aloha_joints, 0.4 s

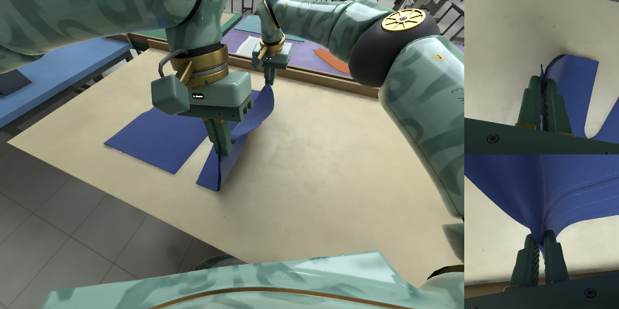R joints 113 8 -115 37 -109 95 -152, 727 -202 82, 15 -19 -97, 49 87 -9, 8. L joints 116 17 -81 110 153 -108 100, 364 -7 188, -26 -13 -96, 47 85 -25, 5. Torso joints 201. Base. Head -6 57. Camera 199 -7 420, 54 -5 -84, -10 -99 0
[2.023, 0.298, -1.414, 1.913, 2.675, -1.881, 1.738, 0.04, 1.967, 0.143, -1.999, 0.638, -1.905, 1.664, -2.661, 0.07, 0.201, 0.000, 0.000, 0.000, -0.101, 0.999]

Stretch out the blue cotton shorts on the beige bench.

[2.023, 0.299, -1.414, 1.916, 2.675, -1.879, 1.739, 0.06, 1.967, 0.143, -1.999, 0.637, -1.906, 1.664, -2.661, 0.07, 0.201, 0.000, 0.000, 0.000, -0.102, 0.999]
